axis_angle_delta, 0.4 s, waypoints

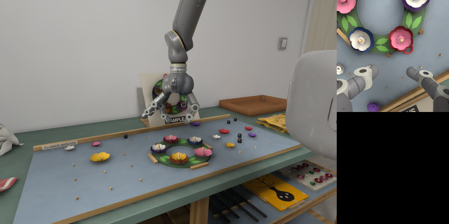R 634 -110 103, 0 0 -100, 77 64 0, 49, tips 0 -37 176, 30 124 157, 0 35 178, -30 118 162. Base. Camera 79 352 327, 77 -58 -27, -60 -80 0

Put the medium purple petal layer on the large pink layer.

position: 5.1 -12.1 -0.1; rotation: 0.00 0.01 1.00 28.0; gripper: 4.9; thumb: 0.0 0.0 0.0; index: 0.0 -0.1 0.0; middle: 0.0 -0.1 0.0; ring: 0.0 0.6 -0.6
base: 0.0 0.0 0.0
